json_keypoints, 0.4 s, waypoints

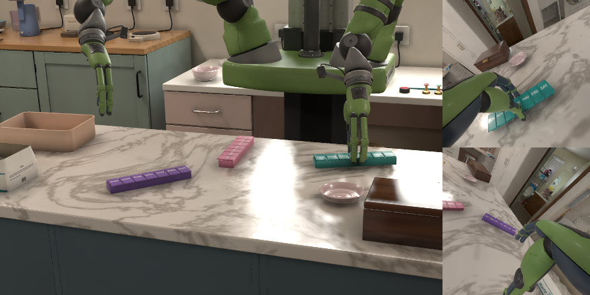R 800 -321 133, 13 1 -99, 80 59 11, 118, tips 15 -28 141, 23 110 144, 6 110 144. L 671 265 27, 0 0 -100, -94 -34 0, 38, tips 21 -35 146, 25 -89 145, 7 -89 144. Camera 2174 508 540, -89 -34 -31, -35 94 -3
{"right": {"points": [784.4, -322.2, 251.6, 744.6, -361.9, 125.1, 855.2, -280.5, 140.2], "thumb": [15.1, -27.8, 140.8], "index": [23.1, 110.2, 143.8], "middle": [6.1, 110.4, 143.7]}, "left": {"points": [671.0, 265.3, 147.0, 643.8, 255.1, 26.9, 698.7, 275.0, 27.0], "thumb": [20.9, -35.5, 145.8], "index": [24.6, -89.1, 145.3], "middle": [6.5, -88.7, 143.8]}}

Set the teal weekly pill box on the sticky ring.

{"right": {"points": [784.3, -322.3, 251.8, 744.5, -362.0, 125.2, 855.1, -280.6, 140.3]}, "left": {"points": [666.3, 248.3, 185.9, 645.4, 241.8, 65.9, 687.3, 254.5, 65.9], "thumb": [21.5, -43.9, 144.9], "index": [24.5, -83.8, 145.0], "middle": [6.2, -85.8, 143.4]}}
